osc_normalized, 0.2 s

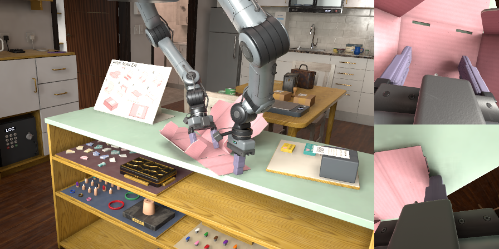R 259 -249 12, 0 0 -100, -2 -100 0, 0. L 263 -31 20, -1 -50 -87, -100 2 0, 85. Base. Camera -425 -1088 509, 47 83 -30, 88 -48 4

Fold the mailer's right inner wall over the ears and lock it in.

[0.004, 0.044, 0.007, 0.000, 0.000, 0.000, 1.00, 0.000, 0.000, 0.000, 0.000, 0.000, 0.000, -0.80, 0.000, 0.000, 0.000]
